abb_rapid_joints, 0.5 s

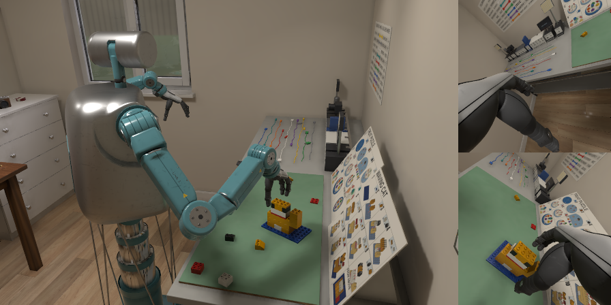R joints 18 44 -7 115 50 -79 2, 461 -310 164, -1 0 -100, 92 38 -1, 79, tips 15 2 125, 23 95 126, 6 97 125. L joints -52 69 67 130 73 -69 22, 350 446 276, 0 0 -100, -100 0 0, 96, tips 15 12 123, 21 -106 124, 4 -106 125. Torso joints 383. Base. Camera -121 -1202 781, 38 84 -39, 90 -43 -3
T_ROB_R: MoveAbsJ [17.7,44.5,-6.9,114.6,50.0,-78.6,1.6], vmax, fine, tool0;
T_ROB_R: g_MoveTo 79.1;
T_ROB_R: Set_thumb [15.1,1.8,124.7];
T_ROB_R: Set_index [23.2,95.2,125.6];
T_ROB_R: Set_middle [6.4,96.7,125.3];
T_ROB_L: MoveAbsJ [-51.9,68.7,66.5,130.1,73.2,-69.3,21.6], vmax, fine, tool0;
T_ROB_L: g_MoveTo 96.0;
T_ROB_L: Set_thumb [15.1,12.0,123.1];
T_ROB_L: Set_index [21.2,-105.6,124.2];
T_ROB_L: Set_middle [4.1,-106.2,125.3];
Set_torso [383.1];
Set_base [0.0,0.0,0.0];

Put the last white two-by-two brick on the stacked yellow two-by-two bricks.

T_ROB_R: MoveAbsJ [-12.1,49.1,20.2,128.4,61.2,-75.7,-6.2], vmax, fine, tool0;
T_ROB_R: g_MoveTo 49.7;
T_ROB_R: Set_thumb [15.1,14.9,124.5];
T_ROB_R: Set_index [24.0,79.7,125.5];
T_ROB_R: Set_middle [6.3,80.7,125.3];
T_ROB_L: MoveAbsJ [-51.9,68.7,66.6,130.1,73.4,-69.4,21.6], vmax, fine, tool0;
Set_base [-0.1,0.0,0.0];
